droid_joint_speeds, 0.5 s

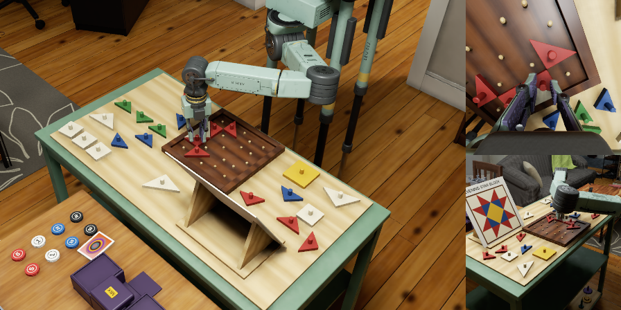R joints -60 102 84 119 76 89 61, 642 -5 877, 0 0 -100, 86 -51 0, 24. Torso joints 619. Base. Camera 1541 945 2038, -54 -48 -69, -68 73 3

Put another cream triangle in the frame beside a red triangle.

[0.30, 0.13, -0.10, -0.24, -0.16, 0.09, -0.09, 0.80, 0.000, 0.000, 0.000, 0.000]
